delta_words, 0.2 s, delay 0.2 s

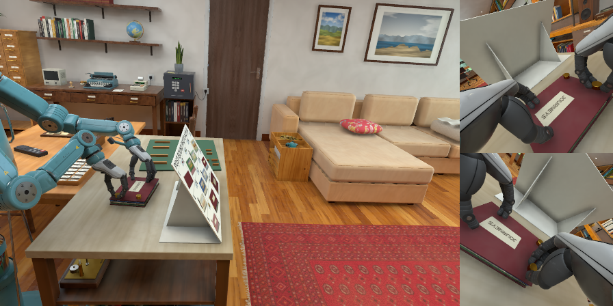R -387 546 947, 0 100 0, 98 0 -18, 12, tips 15 33 124, 25 59 125, 6 60 125. L -339 547 1081, -4 94 -34, -95 6 30, 54, tips 18 -14 124, 21 -83 125, 5 -82 125. Base. Camera 1388, 2 36 93, 100 -6 0

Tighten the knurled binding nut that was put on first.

R up 1 tipaway 0 open 9t500495500i500506500m500505500 L left 3 down 6 tipaway 0 open 5t497504500i500500500m500499500 B500500500
